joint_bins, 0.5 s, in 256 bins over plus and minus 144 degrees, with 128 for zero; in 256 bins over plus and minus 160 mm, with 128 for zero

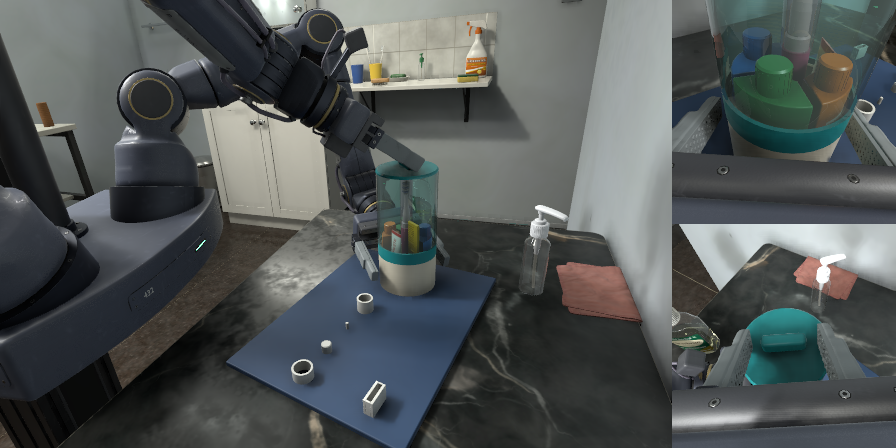R joints -7 50 42 112 58 -51 102, 508 94 218, 74 32 -59, 39 -92 0, 58. L joints 29 64 9 101 82 50 9, 514 93 43, 42 -87 -26, -90 -43 0, 110. Torso joints 417. Base. Camera 526 -466 365, -20 89 -41, 98 18 -8

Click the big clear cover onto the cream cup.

129 114 135 137 140 127 127 135 130 117 126 134 123 131 134 255 127 128 128 128
